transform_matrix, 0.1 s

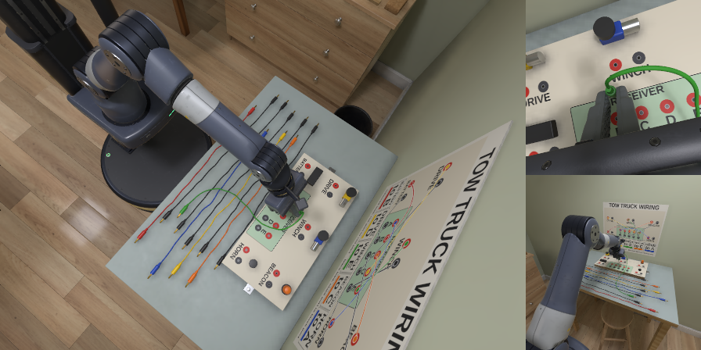R 742 28 82, 54 1 -84, 0 -100 -1, 10. Base. Camera 708 -176 831, -13 29 -95, 80 59 7
matrix: 0.839 -0.001 0.545 0.742 -0.009 -1.000 0.012 0.028 0.544 -0.015 -0.839 0.082; gripper: 0.010
base: 0.000 0.000 0.000

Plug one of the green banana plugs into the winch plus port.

matrix: 0.832 0.005 0.555 0.771 -0.002 -1.000 0.012 0.021 0.555 -0.011 -0.832 0.070; gripper: 0.000
